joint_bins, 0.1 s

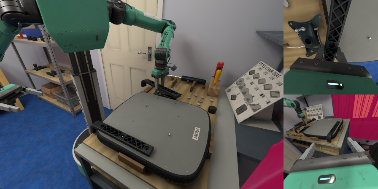R joints -56 30 27 129 -62 48 -89, 292 -316 229, 63 73 -26, 76 -65 -1, 110. L joints 45 70 -76 122 61 -74 56, 404 347 140, 0 0 -100, 4 -100 0, 41. Torso joints 807. Base. Camera 947 -195 523, -70 51 -51, 59 80 -1

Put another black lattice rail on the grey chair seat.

128 128 128 128 128 128 128 255 128 123 130 127 127 123 146 72 128 128 128 128
